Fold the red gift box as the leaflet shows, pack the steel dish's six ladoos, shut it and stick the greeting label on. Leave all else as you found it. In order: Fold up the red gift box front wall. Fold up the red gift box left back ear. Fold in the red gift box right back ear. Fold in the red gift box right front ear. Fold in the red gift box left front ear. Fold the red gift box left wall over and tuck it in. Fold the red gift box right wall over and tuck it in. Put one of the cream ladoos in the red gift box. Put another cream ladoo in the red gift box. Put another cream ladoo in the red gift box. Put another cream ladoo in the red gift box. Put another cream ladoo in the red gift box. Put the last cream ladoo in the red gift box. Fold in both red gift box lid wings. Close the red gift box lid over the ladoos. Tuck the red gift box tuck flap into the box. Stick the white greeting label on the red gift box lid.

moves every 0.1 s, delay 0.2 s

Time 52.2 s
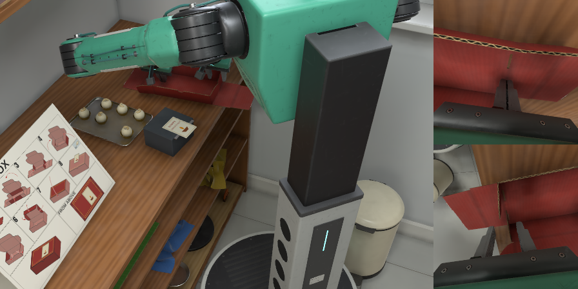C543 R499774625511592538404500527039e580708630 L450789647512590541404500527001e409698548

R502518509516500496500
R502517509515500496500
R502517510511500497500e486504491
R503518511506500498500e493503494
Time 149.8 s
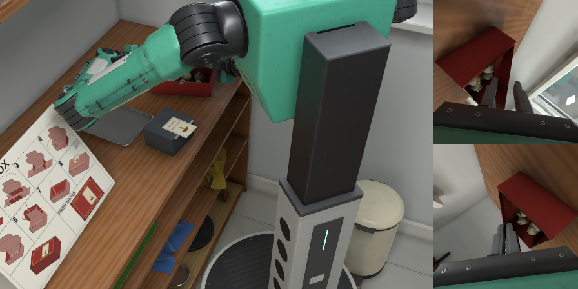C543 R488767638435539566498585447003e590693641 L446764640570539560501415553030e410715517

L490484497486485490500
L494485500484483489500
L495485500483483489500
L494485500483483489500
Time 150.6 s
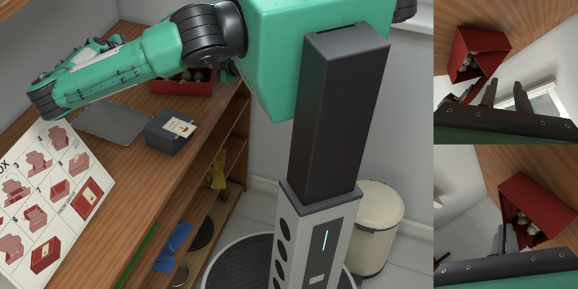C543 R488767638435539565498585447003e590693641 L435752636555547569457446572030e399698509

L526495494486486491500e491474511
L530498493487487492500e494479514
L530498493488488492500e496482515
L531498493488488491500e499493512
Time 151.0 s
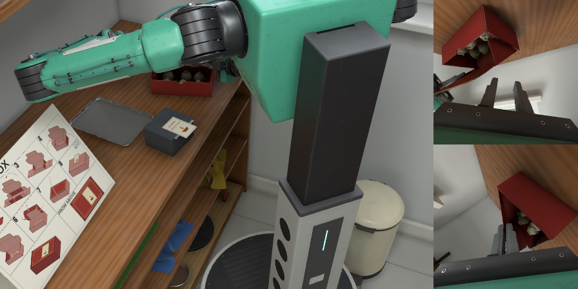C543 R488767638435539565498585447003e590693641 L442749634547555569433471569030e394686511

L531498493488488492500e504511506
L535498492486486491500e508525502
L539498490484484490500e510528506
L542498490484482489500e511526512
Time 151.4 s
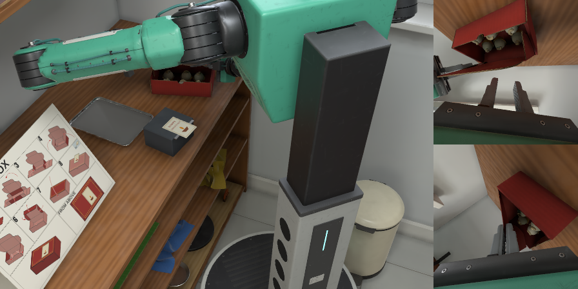C543 R488767638435539565498585447003e590693641 L456748631542563566418494557030e395686515

L543497491484482489500
L538497492486485490500
L529497493489489493500
L518498495493493496500
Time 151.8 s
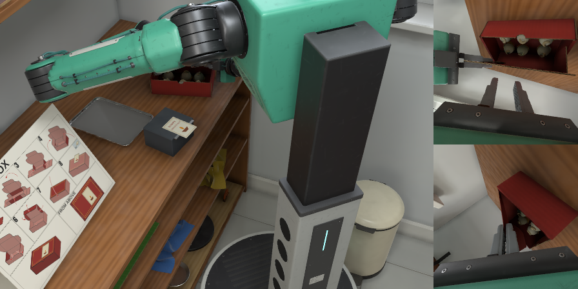C543 R488767638435539565498585447003e590693641 L473747627537571560408519534030e399696520

L508499498497497498500
hold
L501499499
L501499499500500500470
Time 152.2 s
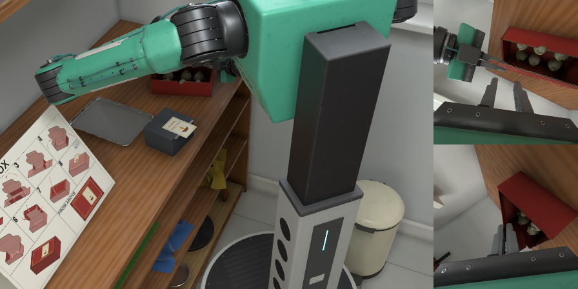C543 R488767638435539565498585447003e590693641 L479747626536574557407527524030e401699522

L501503497
L501509494
L502513491
L503515490
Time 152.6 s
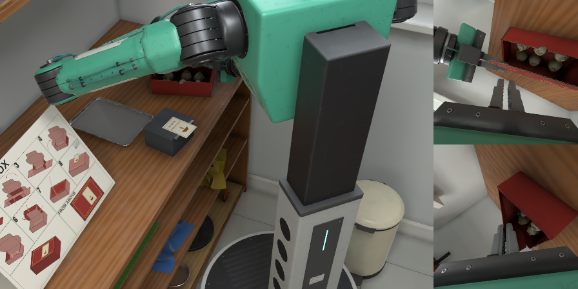C543 R488767638435539565498585447003e590693641 L479748625536574557407527524000e401699522

L503517493
R501500499501500501500 L503521495
R501501499502500501500 L503526497
R500500498 L503531498
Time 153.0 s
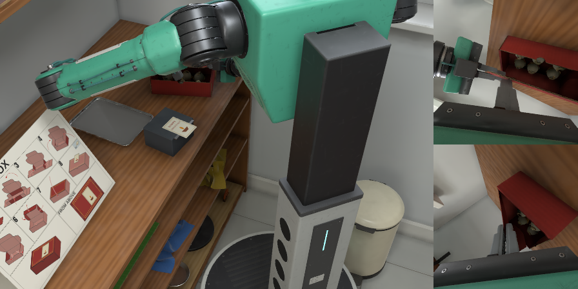C543 R488767638435539566498585448003e590693641 L479754622536574557407527524000e401701519

R500499499500500502500 L503528501
R500498500500501502500 L502525505
L501518511
R501498499 L500510516
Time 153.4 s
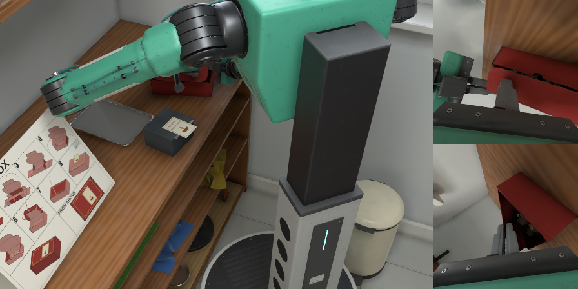C543 R488768637436537567499587451003e589694640 L480766622536574557407527524000e405707519

R501501497503499502500e502509496 L500504513
R501506495509499501500e503522490 L500503504
R501509495513500500500e499526487 L500504497
R501511495515500499500e496526486 L501504494
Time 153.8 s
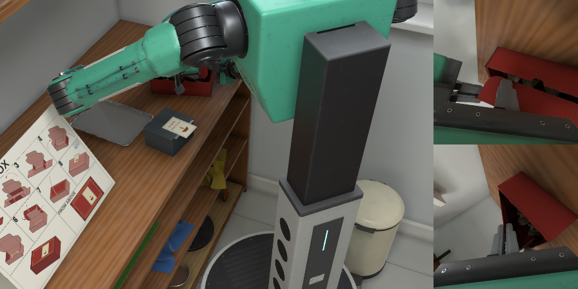C543 R488768638436535568498588452003e589695640 L480770627536574556407527524000e406709522

R501508495511500499500e498519489 L501503495
R502504496
hold
R502501498500499501500
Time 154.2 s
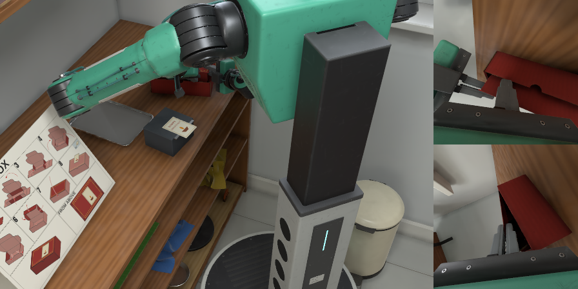C543 R488772636436522574499596470003e588705635 L480772625536574556407527524000e406709521

hold
hold
L499487495
L495476492e489484495
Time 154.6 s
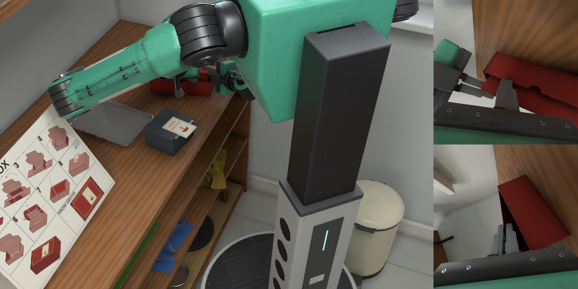C543 R488772636436521574499596471003e588706634 L479773625536574556407527524000e406709521

L486471501498499502500
L477474514495498504500
L470485524492497506500
L469498528491496506500
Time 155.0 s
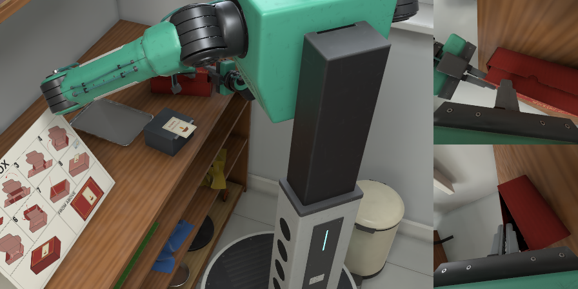C543 R488772636436522574499596471003e588706634 L475763625534576555406526522000e402702522

L479508521493497504500
L491513511496499502500
L497510504
L500503501500500501500
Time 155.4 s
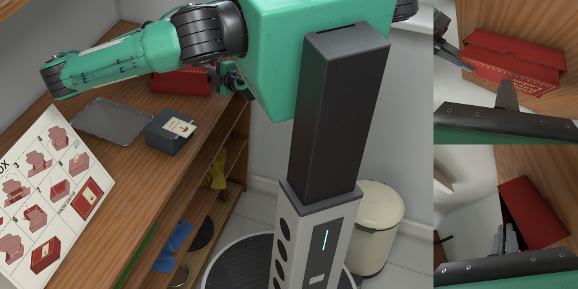C543 R488772636436522574499596471003e588706634 L464763634527583548404522516000e403700529

hold
hold
hold
hold
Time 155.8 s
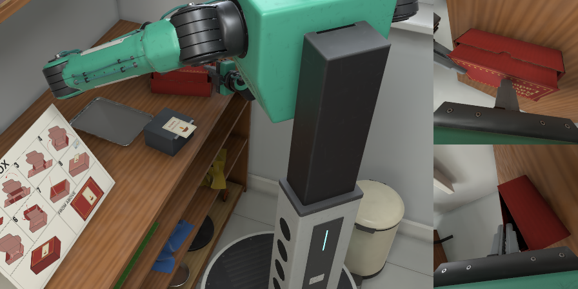C543 R488772636436521574499596472003e588706634 L463766635526584547404521516000e403700530

L502500500
hold
hold
hold
R502500499499500501525
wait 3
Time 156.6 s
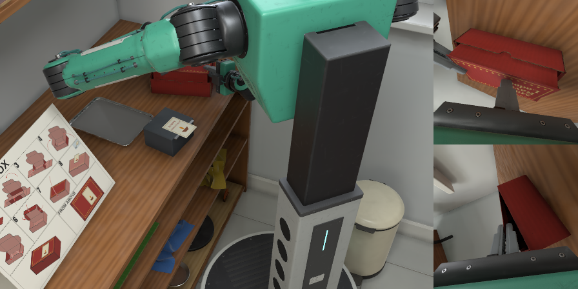C543 R488772636436522573500596472009e588706634 L464766635526584547403521516000e404701530

R504501495
R510497489
R517493481
R523486476e511498503
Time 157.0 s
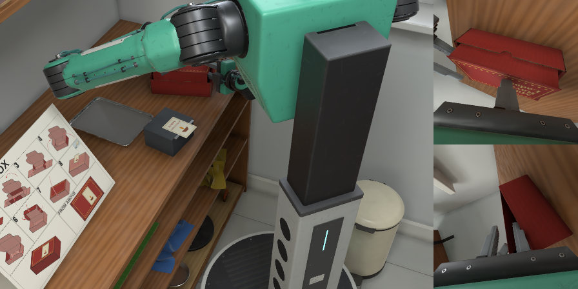C543 R488771636436521573499596471027e589705635 L464766635526584547404521516000e404701530

R523480475e510495504
R518475478e509493505
R512480485 L501502498
R506489493 L501507497
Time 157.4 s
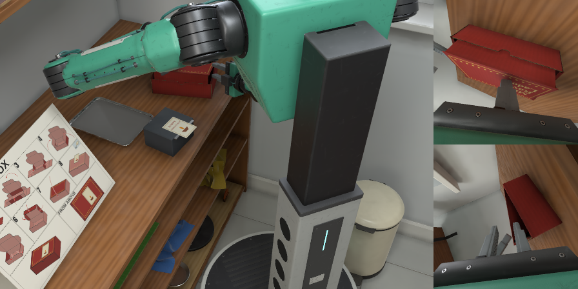C543 R496766627435522573499596471028e593705636 L464766635526584547404521516000e404701530

L501511497
L502512497
L502512497
L502513498
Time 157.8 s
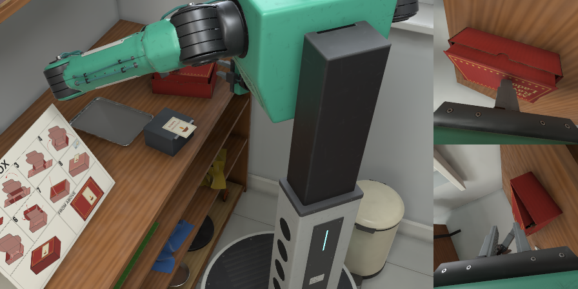C543 R499761623436522573499596471028e595703637 L464769635526584547403521516000e404702530

L502510498
hold
hold
hold
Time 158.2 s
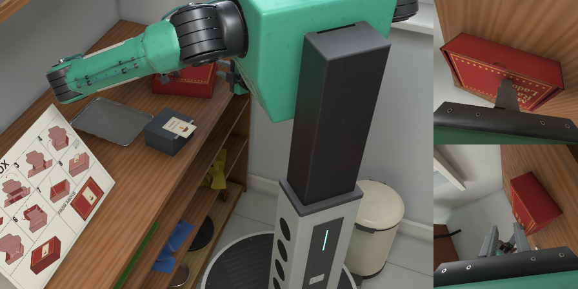C543 R499761623436522573499596471028e595704637 L464774634526584548403521516000e405704529

R500486495500499499512
R499475488499498498500e497488506 L501498499
R497483471498496495500e489493502 L501486500500501500500
R494499454497493491500e480504495 L501474502501504500500
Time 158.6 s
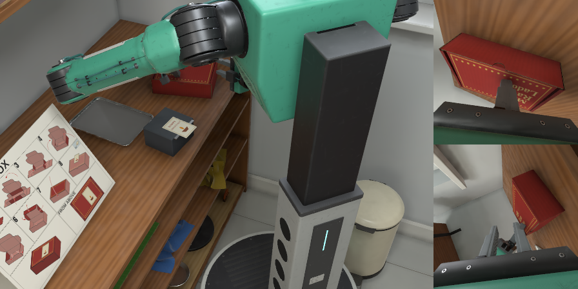C543 R499757622435523573500596471038e595703637 L464774634526584548403521516000e405704529

R492507446497492490500e475510490 L500477506503512499500
R492509445496492490500e474512488 L499490507504520499500
R492510445496491489500e473512486 L498497510505523498500
R493510445496491489500e472513484 L499498511506525498500
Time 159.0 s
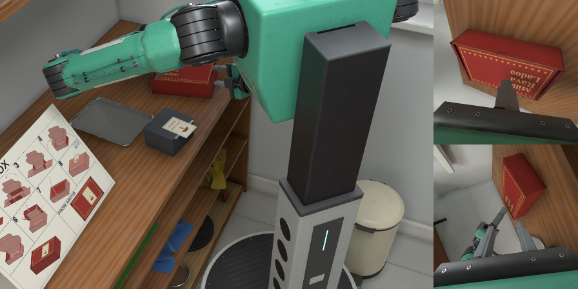C543 R496757603432534565515593467040e588703636 L464767636532583546406521528000e403700530

R493510445496491490500e472513482 L500498510506525498500
R493509444496491490500e472513480 L500497509506525499500
R494509445496492489500e472513478 L500497509506525499500
R494509445496492489500e472513476 L499497509506525498500
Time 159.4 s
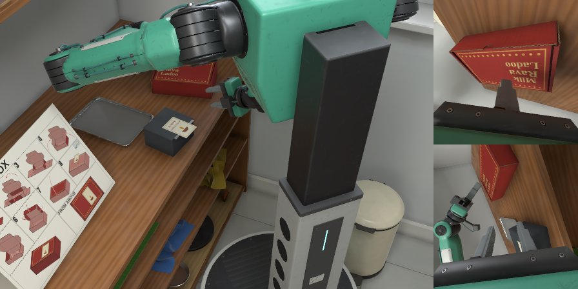C543 R493761579430548553534587465040e576709629 L463766640550578538423520560000e403698534

R492511447496491490500e473513475 L499498508505525498500
R490515453497492491500e483519473 L498498508505525499500
R486521474498495494500e498521479 L498498509506525499500
R484523495e504514489 L497497509506525499500
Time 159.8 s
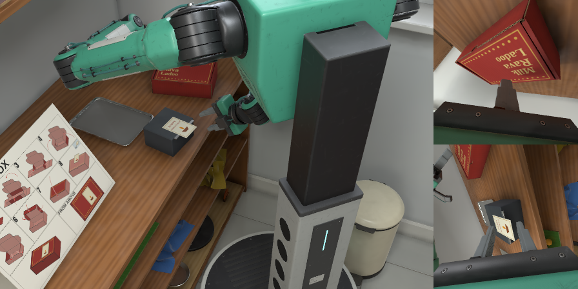C543 R488767554434562541553578466040e562717615 L461766644564574521454515588000e409702544

R490516505 L497498508506525499500
R497506503500499500500 L497498508506525499500
R501500501 L497498508505524499500
L496498507505523499500
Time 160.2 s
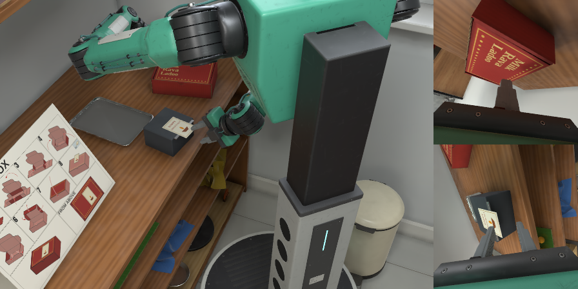C543 R484774553434564539555577467040e563721612 L460765648570571505485508599000e415702553

L497498505504519499500
L498499503503514500500
L499498502502508500500
hold
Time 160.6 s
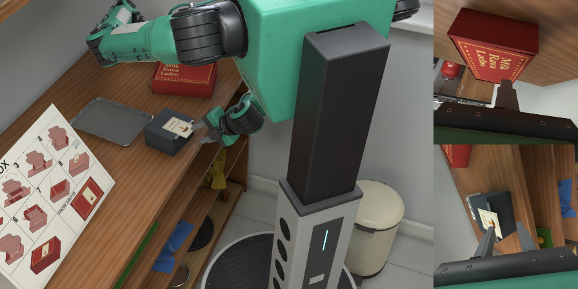C543 R484774554434564539555576467040e563721612 L458765651570570488516501599000e424701566

hold
hold
R492499503 L502499499
R483499507 L502499499
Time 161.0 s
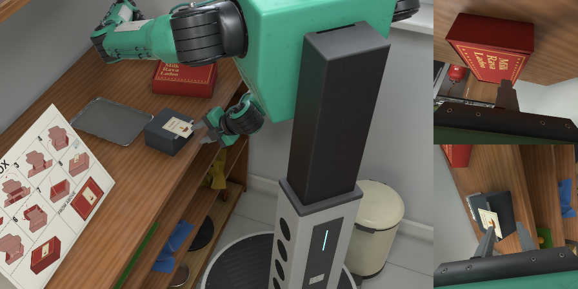C543 R484774554434564539555577467040e563721612 L458765651570570485520500598000e427700570

R479498509
R482498510
R490499506
hold
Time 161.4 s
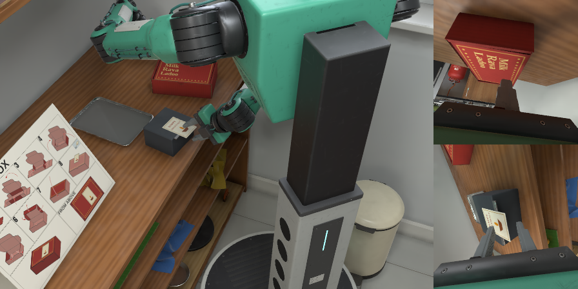C543 R476773557434564539555577467040e561720612 L458765651570570485520500598000e427700570

hold
hold
R501499499500499500460
hold
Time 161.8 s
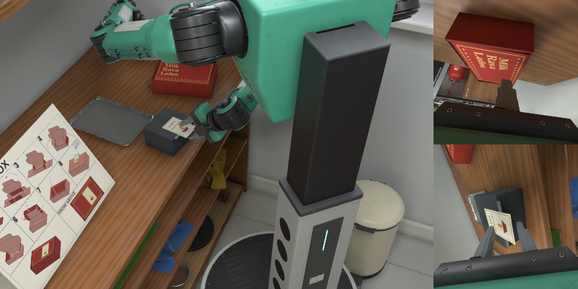C543 R475773558434564539555576467040e560719612 L458765651570570486520500598000e427700569

R501499500500500500500
hold
R503504499
R504495498
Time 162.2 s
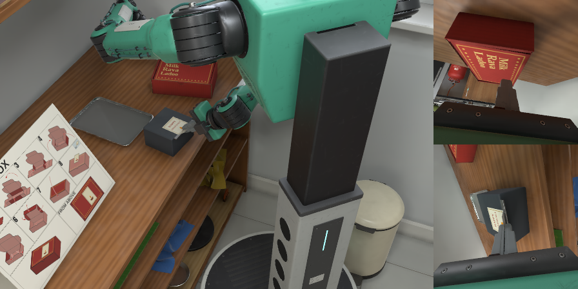C543 R474772558433563539554577468000e560718613 L458765651570570486520500598000e427700569

R505483498e498492506
R506470498e496487508
R509465500500502499500e498488509
R513468517499507499500e507490513
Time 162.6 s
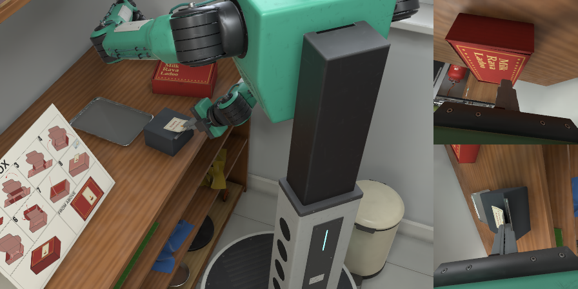C543 R475767558434564539555577467000e560717613 L458765651570570485520500598000e427700569

R517474537499513499500e516491519
R518479549498517498500e522492521
R518481552498518498500e523492519
R518483552499518499500
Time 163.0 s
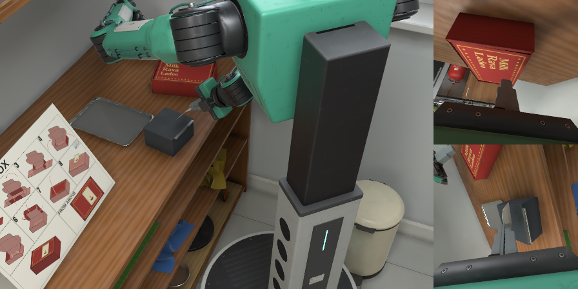C543 R481755568441566546552575459000e562713619 L458765651570570486520500598000e427700570

R517484552500519499500
R516486553500520500500
R515489554501522501500e518495511
R510495553502523501500e512497507
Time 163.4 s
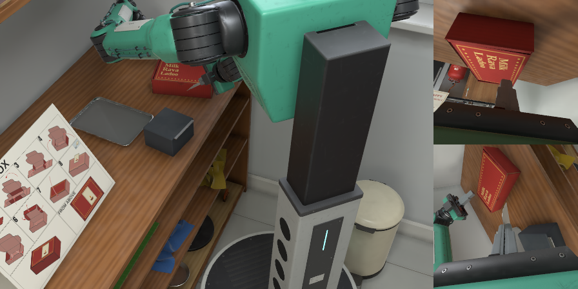C543 R487748590457568559540573445000e572710626 L458765651570570486520500598000e427700569

R503500551502524502500e503500501
R491505548502524501500
R480509545502523500500
R473511542502523500500
